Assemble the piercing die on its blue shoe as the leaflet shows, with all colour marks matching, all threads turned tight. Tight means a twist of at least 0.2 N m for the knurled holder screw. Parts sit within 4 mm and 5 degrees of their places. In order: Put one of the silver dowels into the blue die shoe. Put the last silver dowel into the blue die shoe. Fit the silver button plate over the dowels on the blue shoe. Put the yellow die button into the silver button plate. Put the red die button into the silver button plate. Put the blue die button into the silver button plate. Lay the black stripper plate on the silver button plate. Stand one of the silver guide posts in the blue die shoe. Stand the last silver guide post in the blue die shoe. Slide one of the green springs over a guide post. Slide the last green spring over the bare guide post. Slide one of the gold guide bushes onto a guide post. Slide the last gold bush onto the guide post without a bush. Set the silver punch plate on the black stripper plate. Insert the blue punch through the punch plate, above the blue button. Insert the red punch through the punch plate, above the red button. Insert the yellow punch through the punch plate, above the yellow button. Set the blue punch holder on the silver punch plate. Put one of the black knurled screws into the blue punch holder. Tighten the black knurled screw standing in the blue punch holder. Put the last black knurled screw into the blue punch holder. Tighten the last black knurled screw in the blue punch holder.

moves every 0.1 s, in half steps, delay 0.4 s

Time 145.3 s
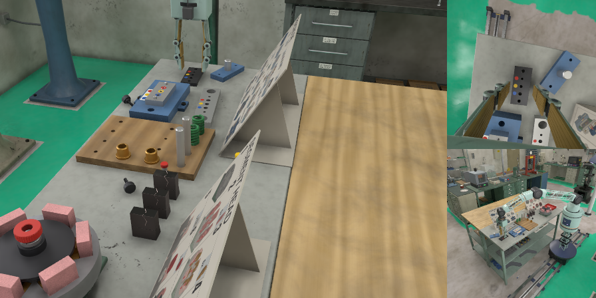C534 R477650607500600500599500483068e410522519

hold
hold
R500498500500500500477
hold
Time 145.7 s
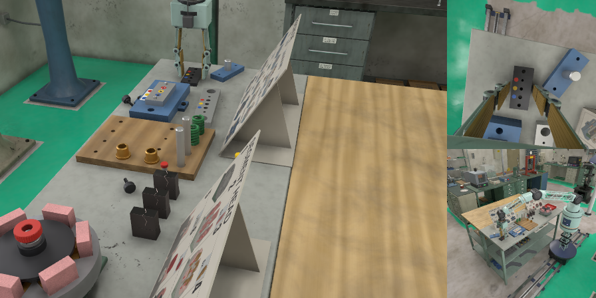C534 R476657606500600500599500483068e411527520

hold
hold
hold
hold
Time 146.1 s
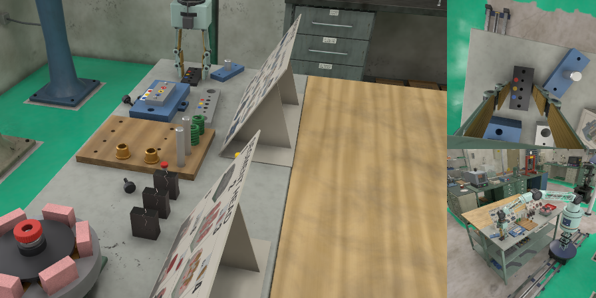C534 R477658606500600500599500483068e411527520

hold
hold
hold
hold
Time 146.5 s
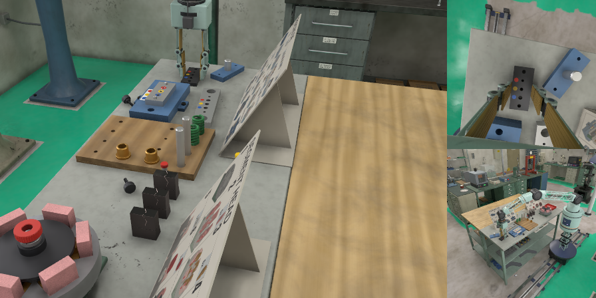C534 R476658606500600500599500483055e411527520

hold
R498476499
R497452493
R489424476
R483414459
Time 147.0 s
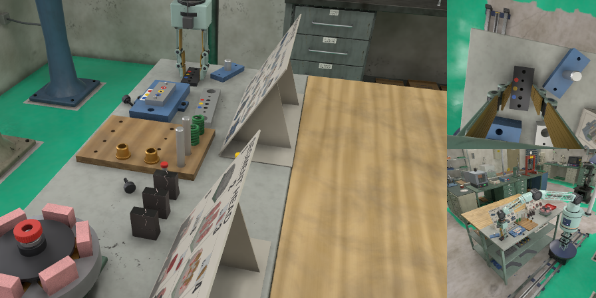C534 R476658606500600500599500483055e411527520

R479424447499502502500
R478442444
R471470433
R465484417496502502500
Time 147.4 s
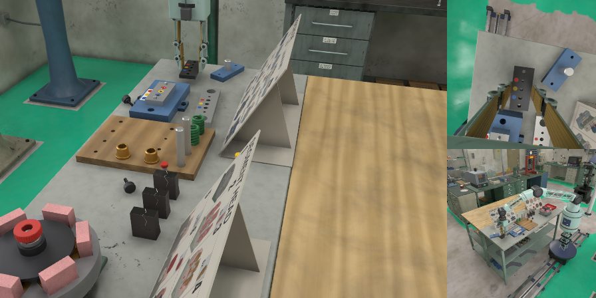C534 R475648603501600501599499483055e409518518

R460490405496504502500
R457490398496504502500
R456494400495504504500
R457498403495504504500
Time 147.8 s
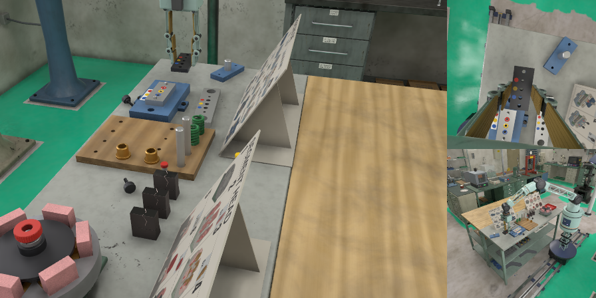C534 R469639590501600501598499482055e406496510

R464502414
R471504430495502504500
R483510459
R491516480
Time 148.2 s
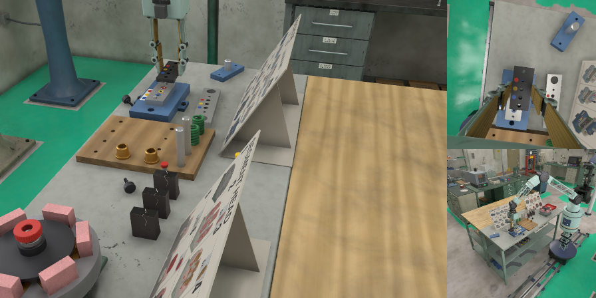C534 R460638569502600502598499479055e403478500

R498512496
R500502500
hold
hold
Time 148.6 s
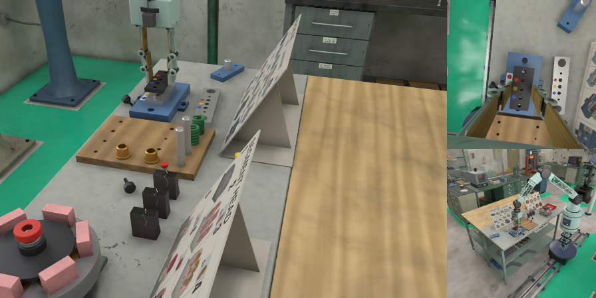C534 R455641556500600501597500478055e402470494

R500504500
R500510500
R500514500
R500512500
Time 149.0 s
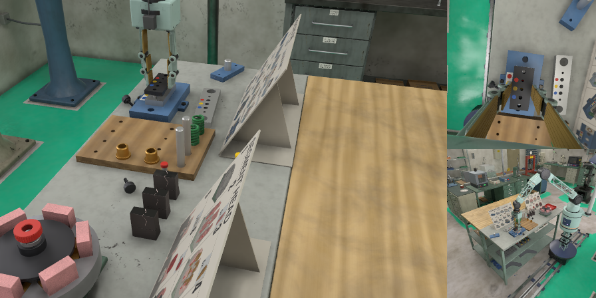C534 R455642556500600500598500478055e402471495

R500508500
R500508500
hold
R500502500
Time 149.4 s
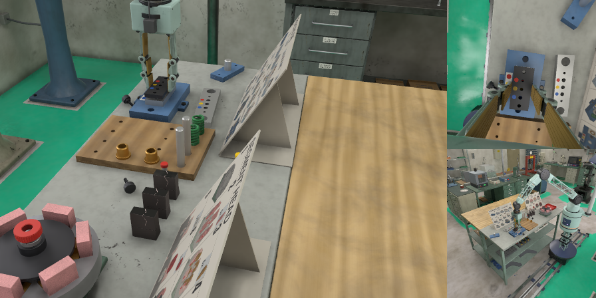C534 R455644556500600500597500478055e403473496

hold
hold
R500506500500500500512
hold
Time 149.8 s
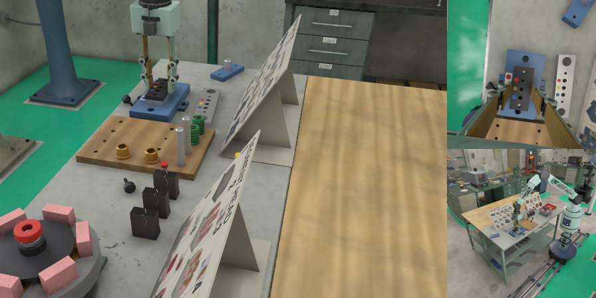C534 R455646556500600500597500478055e403474496

hold
hold
hold
hold
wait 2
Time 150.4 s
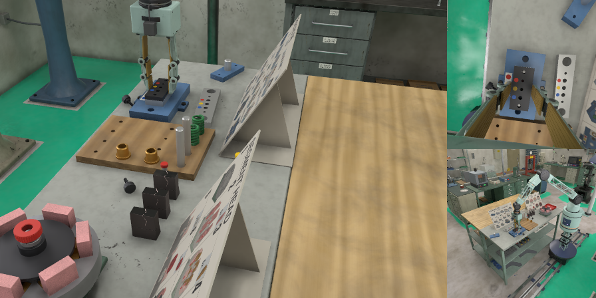C534 R455647556500600500597500478068e404474496

R501474498
R501450494500500500470
R509440475
R516452451
R527464423
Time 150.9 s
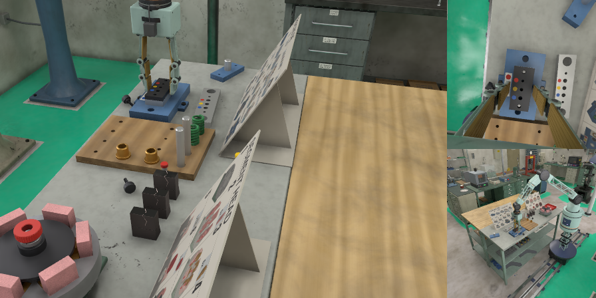C534 R455646556500600500597500478068e403474496

R532472402
R537480396
R537482396
R535480395
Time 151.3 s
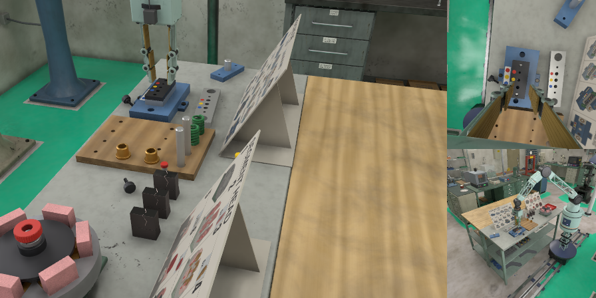C534 R457635549501600501598500478039e402466490

R538482394
R538482394
R536482393
R537480396
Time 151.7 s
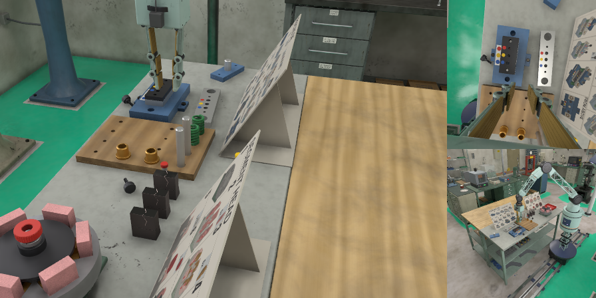C534 R465630528500600502597500478038e406458477

R536480397
R533482405
R527484418
R522490443
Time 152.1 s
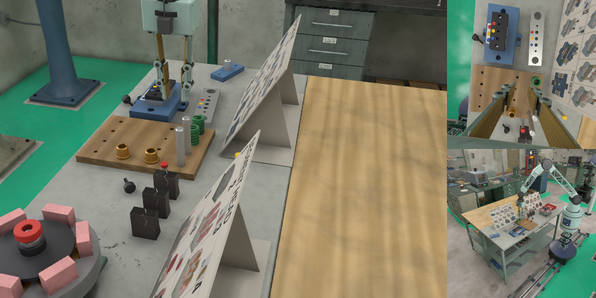C534 R472626505500600502598500478038e410451462

R513496464
R506498483
hold
hold
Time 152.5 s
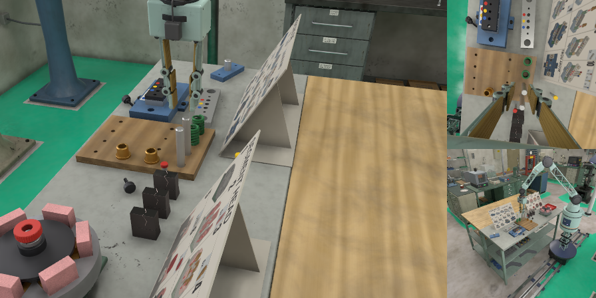C534 R479623486500600502598500478038e413447450

hold
R500520500
R501538498
R503554499
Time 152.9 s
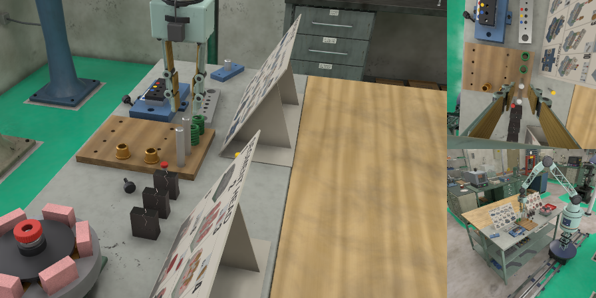C534 R480622483500600501597500478038e414446447

R501554498
R500544500
R500532500
R500514500
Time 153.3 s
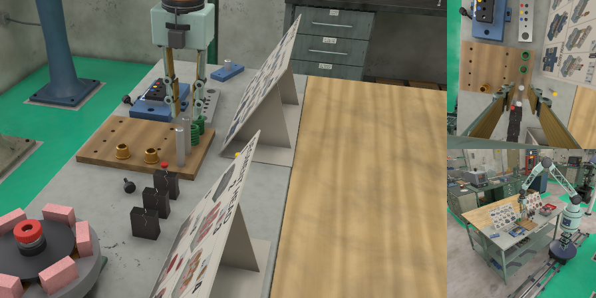C534 R480627483500600500598500478038e416449448

hold
hold
R500500500500500500462
R500500500
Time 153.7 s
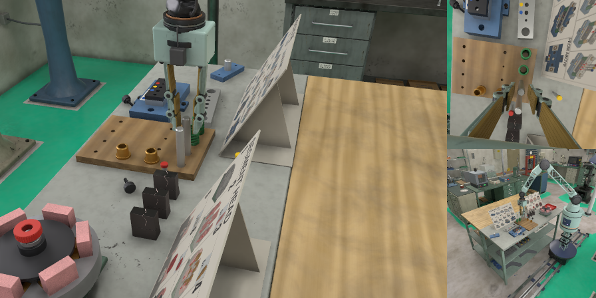C534 R480636483500600500597500478038e421454451

hold
hold
hold
hold
hold
